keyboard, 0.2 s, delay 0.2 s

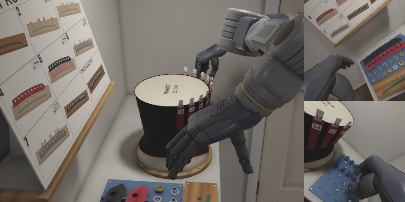R 175 551 1213, -8 100 -1, -100 -8 1, 5, tips 15 32 124, 16 62 125, 6 43 74, -10 40 66, -21 39 60. L 80 365 462, 0 100 0, 99 0 -14, 96, tips 15 12 123, 21 -106 124, 4 -106 125, -13 -107 122, -28 -104 102. Base. Camera 728, -2 46 89, 100 5 0

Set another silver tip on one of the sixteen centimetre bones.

R> f39 w38 l2 x1
